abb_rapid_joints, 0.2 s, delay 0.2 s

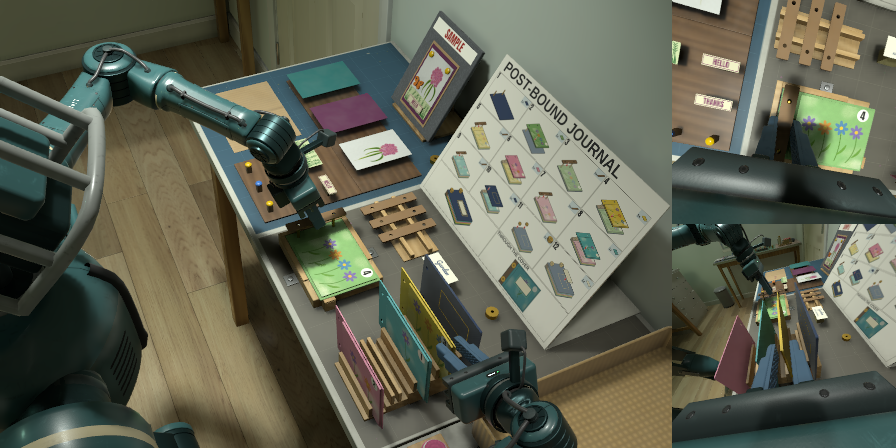R joints 53 35 -32 73 -67 84 -68, 550 -147 140, 0 92 -39, 100 1 3, 18. L joints 95 55 -98 109 75 -73 -123, 505 241 64, 34 -1 -94, 0 -100 1, 19. Torso joints 299. Base. Camera 146 -652 1021, 29 64 -71, 92 -40 0
T_ROB_R: MoveAbsJ [53.3,35.4,-32.2,73.2,-66.9,84.0,-68.0], vmax, fine, tool0;
T_ROB_R: g_MoveTo 17.6;
T_ROB_L: MoveAbsJ [94.5,55.3,-98.4,109.4,74.5,-73.1,-122.8], vmax, fine, tool0;
T_ROB_L: g_MoveTo 18.7;
Set_torso [299.3];
Set_base [0.0,0.0,0.0];

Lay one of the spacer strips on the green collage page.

T_ROB_R: MoveAbsJ [54.2,33.5,-36.2,76.2,-72.4,80.7,-64.4], vmax, fine, tool0;
T_ROB_L: MoveAbsJ [94.0,55.2,-98.7,109.4,73.9,-72.6,-122.5], vmax, fine, tool0;
T_ROB_L: g_MoveTo 0.1;
Set_base [-0.1,0.2,0.0];
